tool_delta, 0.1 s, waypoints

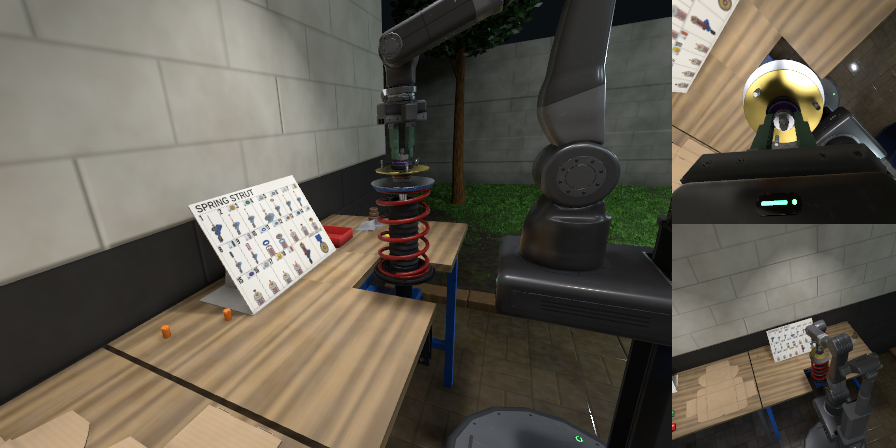R 159 80 803, 0 100 0, 94 0 34, 28. Base. Camera 418, -2 30 95, 100 8 0

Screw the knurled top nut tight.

R500499500501500566472 B500500500
